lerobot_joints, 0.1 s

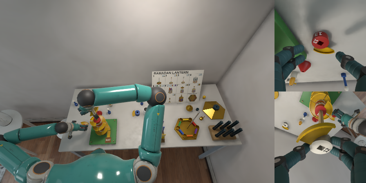R joints 137 47 -63 110 105 -89 -26, 380 47 419, 34 23 -91, -57 82 0, 36, tips 0 -27 145, 12 27 146, -12 26 147. L joints 74 83 -74 137 -129 61 154, 422 222 65, 40 -14 -91, 33 95 0, 61, tips 0 39 145, 12 -39 146, -12 -38 147. Torso joints 433. Base. Camera -16 -199 1112, 57 -2 -82, -6 -100 -1
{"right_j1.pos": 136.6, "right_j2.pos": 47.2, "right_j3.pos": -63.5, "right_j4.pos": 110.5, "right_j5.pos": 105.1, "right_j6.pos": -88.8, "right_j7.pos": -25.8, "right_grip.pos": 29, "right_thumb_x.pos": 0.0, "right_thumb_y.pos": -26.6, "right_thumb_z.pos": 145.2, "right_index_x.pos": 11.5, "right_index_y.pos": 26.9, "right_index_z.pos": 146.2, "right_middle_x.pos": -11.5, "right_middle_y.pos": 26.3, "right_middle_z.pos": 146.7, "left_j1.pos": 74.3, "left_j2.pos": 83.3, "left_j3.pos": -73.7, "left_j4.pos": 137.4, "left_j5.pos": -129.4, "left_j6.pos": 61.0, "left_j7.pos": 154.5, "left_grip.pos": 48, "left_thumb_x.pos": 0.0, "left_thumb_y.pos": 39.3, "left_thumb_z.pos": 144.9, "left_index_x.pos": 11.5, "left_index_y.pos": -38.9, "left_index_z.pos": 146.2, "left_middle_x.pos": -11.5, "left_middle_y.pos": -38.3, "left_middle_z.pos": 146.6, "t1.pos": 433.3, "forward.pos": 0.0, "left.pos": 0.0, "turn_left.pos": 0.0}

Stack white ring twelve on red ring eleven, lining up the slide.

{"right_j1.pos": 136.5, "right_j2.pos": 46.2, "right_j3.pos": -63.7, "right_j4.pos": 109.7, "right_j5.pos": 104.1, "right_j6.pos": -88.3, "right_j7.pos": -25.9, "right_grip.pos": 16, "right_thumb_x.pos": 0.0, "right_thumb_y.pos": -6.6, "right_thumb_z.pos": 138.2, "right_index_x.pos": 11.5, "right_index_y.pos": 10.9, "right_index_z.pos": 141.2, "right_middle_x.pos": -11.5, "right_middle_y.pos": 9.3, "right_middle_z.pos": 141.7, "left_j1.pos": 74.2, "left_j2.pos": 83.3, "left_j3.pos": -73.7, "left_j4.pos": 137.4, "left_j5.pos": -129.4, "left_j6.pos": 60.9, "left_j7.pos": 154.5, "left_grip.pos": 49, "left_thumb_x.pos": 0.0, "left_thumb_y.pos": 39.5, "left_thumb_z.pos": 144.9, "left_index_x.pos": 11.5, "left_index_y.pos": -39.2, "left_index_z.pos": 146.3, "left_middle_x.pos": -11.5, "left_middle_y.pos": -38.6, "left_middle_z.pos": 146.6, "t1.pos": 433.4, "forward.pos": 0.1, "left.pos": -0.1, "turn_left.pos": 0.0}
